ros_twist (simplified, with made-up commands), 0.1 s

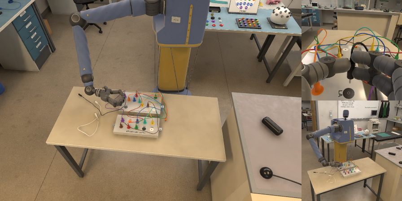R 642 -442 127, 20 97 -16, 98 -20 0, 1, tips 0 -13 159, 15 9 160, -15 12 161. Base. Camera 1591 -227 1249, -64 -1 -77, -1 100 0

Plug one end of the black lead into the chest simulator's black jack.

twist: {linear: {x: -0.002, y: 0.003, z: -0.092}, angular: {x: 0.00, y: 0.00, z: 0.00}}
gripper: {position: 0.000}
thumb: {thumb_x: 0.000, thumb_y: 0.000, thumb_z: 0.000}
index: {index_x: 0.000, index_y: 0.000, index_z: 0.000}
middle: {middle_x: 0.000, middle_y: 0.000, middle_z: 0.000}
cmd_vel: {linear: {x: -0.001, y: 0.000}, angular: {z: -0.01}}
